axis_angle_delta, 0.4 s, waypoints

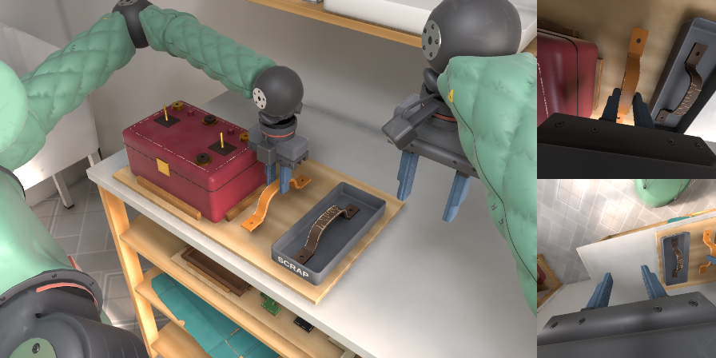R 503 -381 312, 0 0 -100, -16 99 0, 50. L 568 -33 90, 0 0 -100, 17 -98 0, 23. Camera 61 -595 708, 51 59 -63, 75 -66 -1

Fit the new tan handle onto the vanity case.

right position: 0.0 0.0 0.0
left position: -0.3 1.0 13.5; rotation: 0.01 -0.01 1.00 4.7; gripper: 0.0
